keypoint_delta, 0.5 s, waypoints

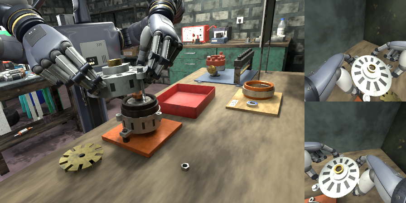R -122 90 358, 51 83 22, 40 0 -92, 71, tips -3 4 122, 22 95 125, 6 86 125, -10 42 60, -22 40 55. L -33 89 397, -51 84 -21, -40 -1 92, 75, tips 0 0 122, 21 -95 125, 6 -86 125, -10 -41 62, -22 -40 56. Camera 345, -3 37 93, 100 9 0

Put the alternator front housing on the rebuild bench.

R501563463508499489497499517t518509503i501493501m500499500r500500500l501500499 L487564460504500482494498510t515489503i503507501m500501500r500500500l501500499
